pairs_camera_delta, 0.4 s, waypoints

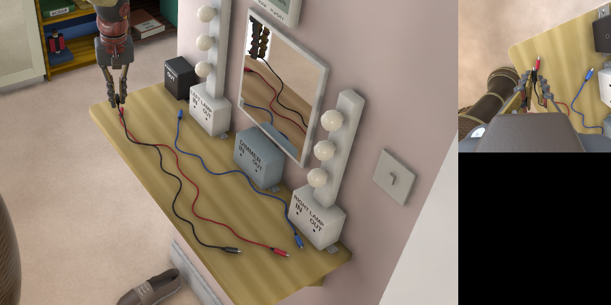R -300 -149 1578, -8 72 68, 96 -12 24, 12. Base. Camera 1990, 8 -73 -68

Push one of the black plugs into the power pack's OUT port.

position x=+36 y=-31 z=+33 rotation rx=-1.7 ry=+18.2 rz=+17.0 grip=-11
